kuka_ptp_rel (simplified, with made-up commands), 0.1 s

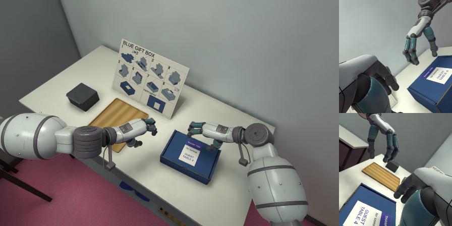R joints 61 33 -53 81 105 -67 -64, 702 -33 147, -1 32 -95, -3 95 32, 81, tips 21 7 153, 30 108 154, 6 108 154. L joints 41 62 -56 134 7 -53 62, 570 160 177, 39 -12 -91, -86 29 -41, 49, tips 21 -23 153, 30 -93 155, 6 -93 154. Torso joints 552. Camera 264 -98 883, 53 28 -80, 54 -84 7

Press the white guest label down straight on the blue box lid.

R: PTP_REL {A1 0.11, A2 -1.76, A3 0.04, A4 -1.85, A5 0.06, A6 -0.25, A7 -1.21}
R: GRIP(80.7)
L: PTP_REL {A1 0.00, A2 -0.04, A3 -0.01, A4 0.09, A5 -0.06, A6 -0.13, A7 0.00}
L: GRIP(49.1)
